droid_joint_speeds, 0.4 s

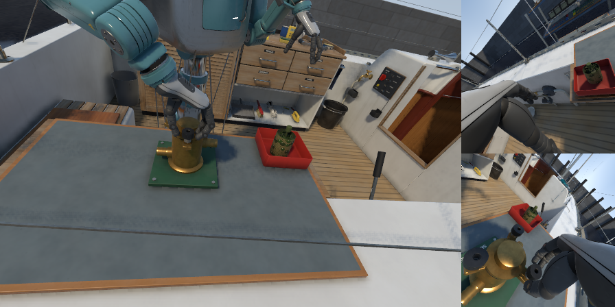R joints 8 59 -15 94 86 -58 -51, 412 -379 174, -1 -1 -100, 61 79 -1, 34, tips 15 22 124, 24 71 125, 6 71 125. L joints 6 7 -15 143 -4 -107 15, 368 179 285, 0 0 -100, -100 0 0, 96, tips 15 12 123, 21 -106 124, 4 -106 125. Torso joints 375. Base. Camera 720 -654 464, -43 65 -63, 73 66 19

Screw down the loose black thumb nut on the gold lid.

[1.08, -0.39, -0.62, -0.98, 0.14, -1.43, -2.01, 0.64, 0.000, 0.000, 0.000, 0.000, 0.000, 0.000, 0.000, 0.000, 0.000, 0.00, 0.00, 0.00, 0.00, 0.00, 0.00, 0.00, 0.00, 0.000, 0.000, 0.000, 0.000, 0.000, 0.000, 0.000, 0.000, 0.000, 0.000, 0.000, 0.000, 0.000]
